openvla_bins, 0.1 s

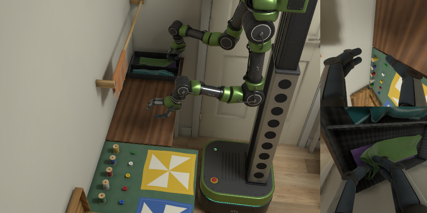R 70 -312 2493, -41 64 66, -90 -38 -19, 0, tips 0 -6 146, 12 6 148, -12 6 148. L -34 26 1946, -81 35 47, 57 66 50, 55, tips 0 37 145, 12 -36 147, -12 -35 147. Base. Camera 1506, 0 -74 -68

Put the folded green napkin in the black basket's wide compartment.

129 129 128 128 128 128 18 128 118 130 128 137 130 128 138 130 128 128 128 128 128 128 112 128 128 128 128 128 128 128 128 128 128 128 128
